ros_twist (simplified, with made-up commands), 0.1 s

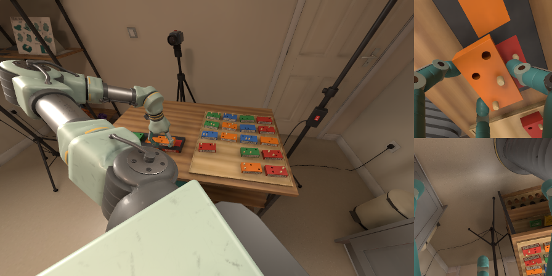R 312 -247 295, 0 0 -100, 0 100 0, 142, tips 0 -82 147, 71 41 147, -71 41 147. L 169 584 68, 0 0 -100, 67 74 0, 59, tips 0 40 147, 31 -18 146, -31 -18 146. Base. Head 55 45. Camera 70 68 575, 40 58 -71, 82 -57 0

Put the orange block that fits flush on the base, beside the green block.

right_twist: {linear: {x: 0.001, y: 0.004, z: 0.000}, angular: {x: 0.00, y: 0.00, z: 0.00}}
right_gripper: {position: 0.142}
right_thumb: {thumb_x: 0.000, thumb_y: 0.000, thumb_z: 0.000}
right_index: {index_x: 0.000, index_y: 0.000, index_z: 0.000}
right_middle: {middle_x: 0.000, middle_y: 0.000, middle_z: 0.000}
left_twist: {linear: {x: -0.090, y: 0.162, z: -0.023}, angular: {x: -0.02, y: 0.02, z: -0.03}}
left_gripper: {position: 0.044}
left_thumb: {thumb_x: 0.000, thumb_y: 0.000, thumb_z: 0.000}
left_index: {index_x: 0.000, index_y: 0.000, index_z: 0.000}
left_middle: {middle_x: 0.000, middle_y: 0.000, middle_z: 0.000}
cmd_vel: {linear: {x: 0.000, y: 0.000}, angular: {z: 0.00}}
head: {pan: 0.00, tilt: 0.00}
